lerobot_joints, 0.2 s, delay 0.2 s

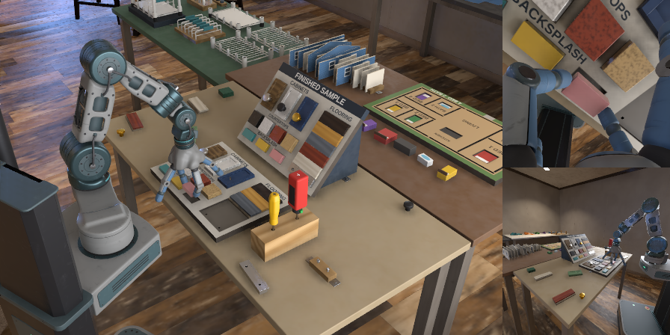R joints -56 83 13 132 0 34 87, 415 3 61, 2 -2 -100, -40 -91 1, 54, tips 0 -37 157, 109 0 149, 0 36 157, -109 0 150. Torso joints 575. Base. Camera -672 -924 1137, 69 44 -58, 53 -85 -1
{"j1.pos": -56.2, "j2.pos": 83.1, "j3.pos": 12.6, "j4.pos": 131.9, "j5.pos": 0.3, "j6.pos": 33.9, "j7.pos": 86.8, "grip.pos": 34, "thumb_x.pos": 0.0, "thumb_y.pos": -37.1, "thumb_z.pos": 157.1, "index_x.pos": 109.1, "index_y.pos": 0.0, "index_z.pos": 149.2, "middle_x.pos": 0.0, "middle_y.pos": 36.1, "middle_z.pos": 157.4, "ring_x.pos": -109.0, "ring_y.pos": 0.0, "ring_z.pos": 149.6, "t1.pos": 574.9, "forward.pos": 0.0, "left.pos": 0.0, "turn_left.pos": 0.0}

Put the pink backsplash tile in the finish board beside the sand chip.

{"j1.pos": -56.4, "j2.pos": 87.1, "j3.pos": 12.7, "j4.pos": 136.4, "j5.pos": -3.1, "j6.pos": 25.5, "j7.pos": 84.1, "grip.pos": 25, "thumb_x.pos": 0.0, "thumb_y.pos": -33.9, "thumb_z.pos": 156.8, "index_x.pos": 109.2, "index_y.pos": 0.0, "index_z.pos": 149.1, "middle_x.pos": 0.0, "middle_y.pos": 30.6, "middle_z.pos": 156.2, "ring_x.pos": -109.1, "ring_y.pos": 0.0, "ring_z.pos": 149.0, "t1.pos": 574.9, "forward.pos": 0.0, "left.pos": 0.0, "turn_left.pos": 0.0}
